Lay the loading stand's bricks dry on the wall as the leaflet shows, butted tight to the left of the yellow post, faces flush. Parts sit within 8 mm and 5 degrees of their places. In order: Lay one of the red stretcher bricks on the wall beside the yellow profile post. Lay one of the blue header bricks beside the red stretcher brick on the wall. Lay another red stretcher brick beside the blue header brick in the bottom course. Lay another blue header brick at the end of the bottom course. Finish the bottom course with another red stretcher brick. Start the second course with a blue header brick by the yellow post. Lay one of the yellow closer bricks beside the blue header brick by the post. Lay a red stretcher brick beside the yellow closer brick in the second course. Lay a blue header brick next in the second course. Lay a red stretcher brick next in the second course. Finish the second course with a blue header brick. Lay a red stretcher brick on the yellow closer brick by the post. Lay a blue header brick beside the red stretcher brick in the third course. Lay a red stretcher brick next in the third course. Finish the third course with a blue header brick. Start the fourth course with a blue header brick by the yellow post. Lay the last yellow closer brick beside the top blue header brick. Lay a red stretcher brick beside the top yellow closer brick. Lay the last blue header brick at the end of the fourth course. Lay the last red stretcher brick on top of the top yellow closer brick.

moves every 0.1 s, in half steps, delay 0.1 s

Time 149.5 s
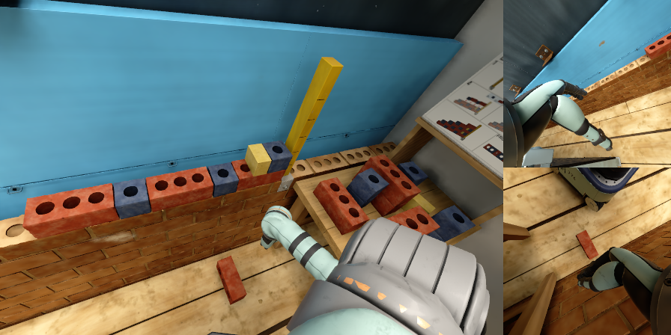C547 R560689340551566555451575455000t512536604i518542606m503545605e586616274 L388531177500600500574500433081t513510603i518411604m503410605e439528111 E451538

R466554458484416499500e495502486
R468548458488422501500e497502486 L502498500
R470542459490428503500e497502488
R474538459490434503500t500504498i500498499e497502490
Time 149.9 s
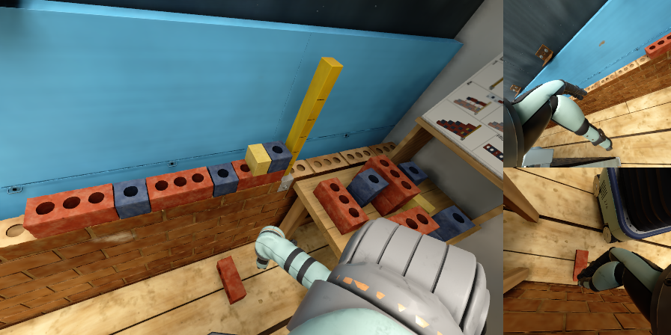C547 R552701331512572568491569428000t512536604i518542606m503545605e585617271 L388531177500600500574500433081t513510603i518411604m503410605e439529111 E451538

R476530461492442502500e498502492
R480524467494452502500e500500492
R485520471496460502500e498500494
R487514477496468502500e498500496
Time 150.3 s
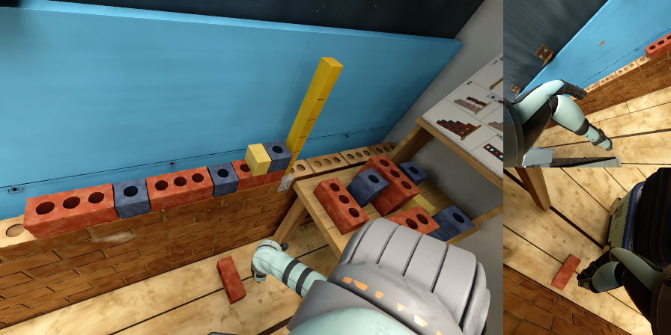C547 R546708323484576563521565427000t511535604i518541605m503545605e584618268 L388531177500600500574500433081t513510603i518411604m503410605e439529111 E451538

R491510484498478502500e500502498
R496504490500488500500e500502498
R500500496500496500500
hold
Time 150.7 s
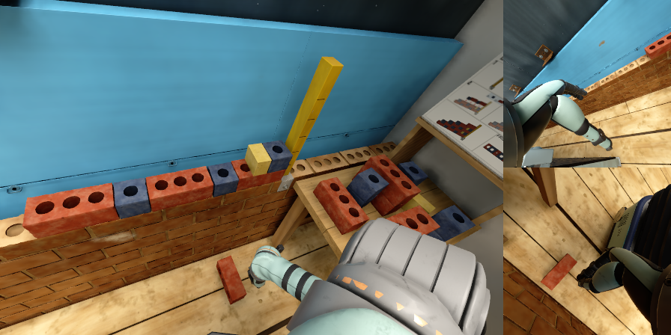C547 R544710320475577559531564430000t511535604i518541605m503545605e585618267 L388531177500600500574500433081t513510603i518411604m503410605e439529111 E451538

Rt501504499
hold
Ri500501500
hold
R500502500t501504498e505500510 L502500500
R502512498e520502533 L500512502e498512504
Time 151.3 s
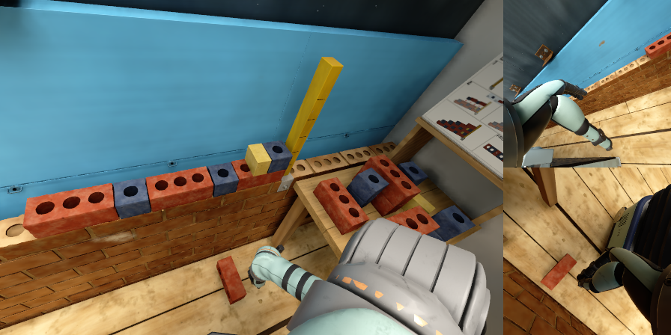C547 R544710320475577559531564430000t511535604i518541605m503545605e584618268 L388531177500600500574500433081t513510603i518411604m503410605e439529111 E451538

R504528498498500500500e529508551 L500528504498500498500e498528506
R504540498e527518559 L500540504e500540508
R504550498t501504499e519524561 L498550502e506548506
R504548498498498500500e513526555 L500548500e508546506
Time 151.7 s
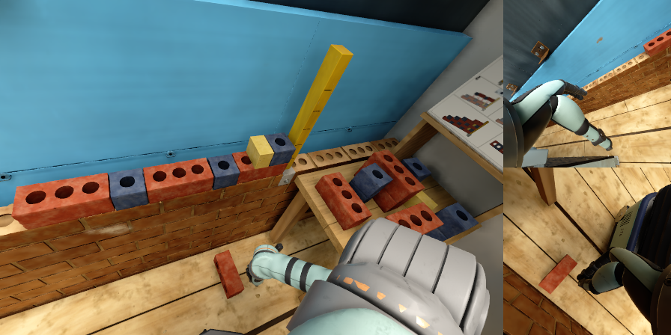C548 R549710315476577559531564429000t511535604i518541605m503545605e593611273 L390531175501600499574499432081t513510603i518411604m503410605e441525109 E451538

R504538500e511526545 L502538498e508540508
R500534500500500500500e508526540 L504534498e507538510
R500534500e506528538 L504532500e507538510
R500536500e506528540 L502536500e507540510
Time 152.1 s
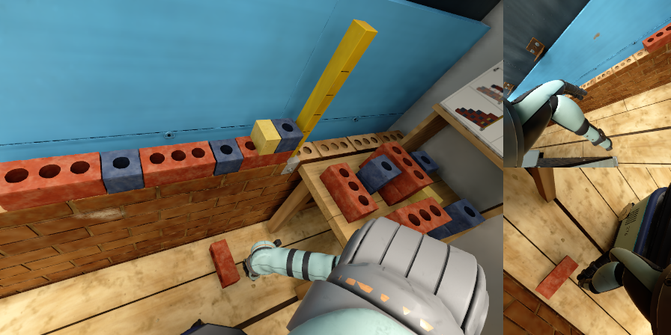C550 R556706309477577559530563429000t511535604i518541605m503545605e600604277 L395528171501600499573499431081t513510603i518411604m503410605e447522106 E451538

R500536502e505528542 L502536498e509542511
R498536502e503528546 L504534496e509542511
R498534502500500502500e502524552 L506532496e511542511
R498524504e504520554 L506522496e511538513
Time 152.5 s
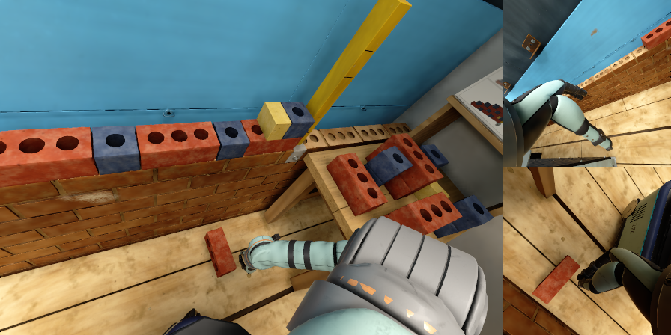C552 R563700301477577559529563428000t511535604i518541605m503545605e608595280 L401521166501600499572499430081t513510603i518411604m503410605e454518103 E451538

R496510504502500502500e504508550 L505508493502500502500e511526511
R496500504e501498536 L505498493
hold
hold
